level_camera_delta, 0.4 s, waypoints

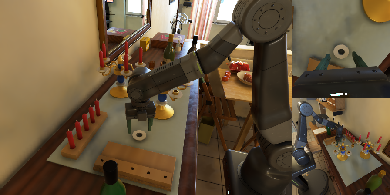R -5 514 557, 0 100 0, 98 0 21, 72. Base. Camera 563, 2 54 84, 100 -4 0

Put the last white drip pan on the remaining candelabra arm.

R499531501500500500500
